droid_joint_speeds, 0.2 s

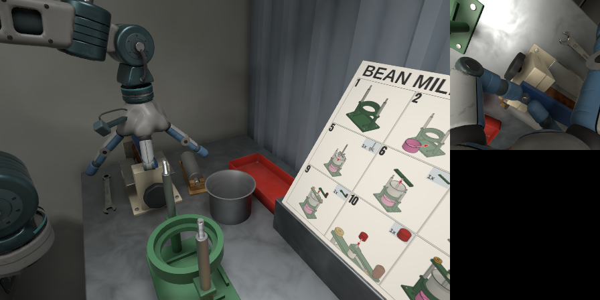R joints 17 -27 -11 122 0 69 -65, 483 -1 114, 0 0 -100, 26 97 0, 17, tips 0 -18 127, 123 0 138, 0 18 127, -124 0 138. Torso joints 519. Base. Camera 366 -527 431, 45 75 -48, 85 -52 -2

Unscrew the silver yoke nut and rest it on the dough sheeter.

[-0.31, 0.47, -0.09, 0.08, 0.01, 0.00, 1.91, 0.89, 0.000, 0.000, 0.000, 0.000, 0.000, 0.000, 0.000, 0.000, 0.000, 0.000, 0.000, 0.000, 0.000, 0.000, 0.000, 0.00]
